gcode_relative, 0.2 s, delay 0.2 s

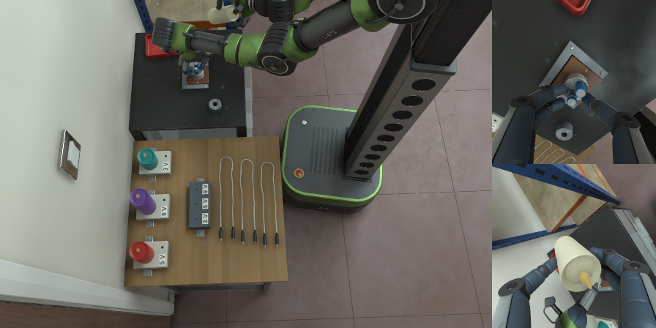R 482 -83 1049, 53 -23 -82, -75 32 -57, 44, tips 0 -31 145, 12 30 146, -12 29 146. L 568 61 939, 1 3 -100, -74 -68 -3, 22, tips 0 20 145, 12 -19 146, -12 -20 147. Base. Camera 275 819 2139, 6 -35 -94, -99 -14 -2

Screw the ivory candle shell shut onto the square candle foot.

T1 G91 G1 X0.0 Y0.0 Z0.0 A0.0 B0.0 C0.0 S29.2
T2 G91 G1 X0.1 Y-0.2 Z9.2 A0.0 B0.0 C0.0 S24.5
